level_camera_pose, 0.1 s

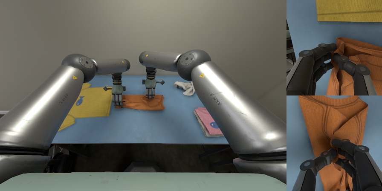R 50 549 474, -1 96 -26, 0 -26 -96, 0, tips 0 -3 142, 23 4 144, 0 14 148, -23 4 144. L -176 565 409, 0 85 -52, 0 52 85, 0, tips 0 6 142, 23 -4 144, 0 -12 147, -23 -4 144. Base. Head 0 49. Camera 602, 0 75 66, 100 0 0
R512637368499596474500474404000t500500500i500500500m500500500r500500500 L456641352500585448500552585000t500500500i500500500m500500500r500500500 B500500500 E500500

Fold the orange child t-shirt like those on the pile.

R512638370499596473500473404000t500508496m500488496r500499499 Lt500493497m500509497r500501500 E501500
